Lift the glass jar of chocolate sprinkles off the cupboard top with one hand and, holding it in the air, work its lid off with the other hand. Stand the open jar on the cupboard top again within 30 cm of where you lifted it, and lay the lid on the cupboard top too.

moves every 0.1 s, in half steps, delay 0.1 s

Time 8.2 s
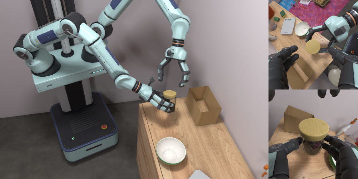C545 R553736461588542481497463407062t500455676i515539678m485539678e434644500 L555708474488585449419521554100t500562677i515439678m485439678e513616576

hold
hold
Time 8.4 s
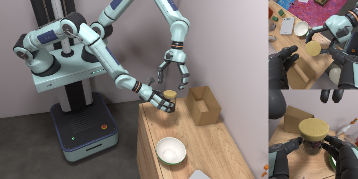C545 R553736461588542481497463407062t500455676i515539678m485539678e434644500 L555709472490586451419522555100t500562677i515439678m485439678e514617574

hold
L497508497t500496500i500504500m500504500
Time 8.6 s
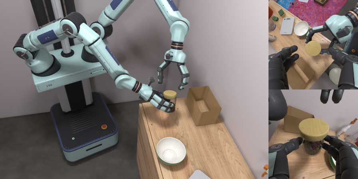C545 R553736461588542481497463407062t500455676i515539678m485539678e434644500 L555709472490586450419522555100t500562677i515439678m485439678e514617574

L498518493t500495500i500505500m500505500
L497530487i500505500m500505500
